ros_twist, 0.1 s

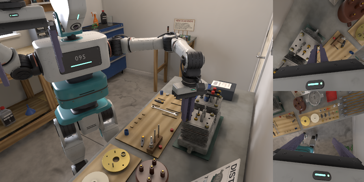R 420 -200 461, 0 0 -100, 0 -100 0, 128. L 555 287 162, 0 0 -100, -32 -95 0, 12. Base. Camera 953 -206 652, -73 46 -50, 55 83 -5

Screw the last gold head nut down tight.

right_twist: {linear: {x: 0.000, y: 0.000, z: 0.000}, angular: {x: 0.00, y: 0.00, z: 0.00}}
right_gripper: {position: 0.128}
left_twist: {linear: {x: -0.003, y: -0.009, z: 0.000}, angular: {x: 0.00, y: 0.00, z: 0.00}}
left_gripper: {position: 0.027}
cmd_vel: {linear: {x: 0.000, y: 0.000}, angular: {z: 0.00}}
